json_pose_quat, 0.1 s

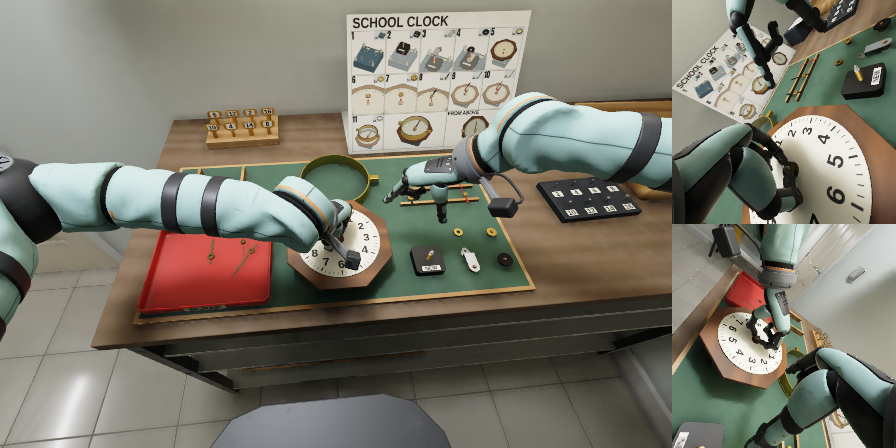R 447 -169 132, 0 0 -100, 50 87 0, 60, tips 13 -11 103, 13 87 105, 5 36 62. L 440 -40 68, 0 0 -100, -87 49 0, 6, tips 14 -25 90, 16 -50 92, 5 -38 53. Base. Head -5 46. Camera 147 -7 520, 58 -6 -81, -8 -100 1
{"right": {"position": [0.447, -0.169, 0.132], "rotation": [0.002, 0.257, 0.966, 0.002], "gripper": 0.060, "thumb": [0.013, -0.011, 0.103], "index": [0.013, 0.087, 0.105], "middle": [0.005, 0.036, 0.062]}, "left": {"position": [0.440, -0.040, 0.068], "rotation": [0.001, -0.504, 0.864, -0.002], "gripper": 0.006, "thumb": [0.014, -0.025, 0.090], "index": [0.016, -0.050, 0.092], "middle": [0.005, -0.038, 0.053]}, "base": [0.000, 0.000, 0.000], "head": [-0.086, 0.801]}

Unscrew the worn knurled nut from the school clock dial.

{"right": {"thumb": [0.013, -0.010, 0.103], "index": [0.013, 0.089, 0.104]}, "left": {"position": [0.439, -0.041, 0.067], "rotation": [0.005, -0.684, 0.730, -0.003], "gripper": 0.000, "thumb": [0.015, -0.034, 0.086], "index": [0.017, -0.041, 0.087]}}
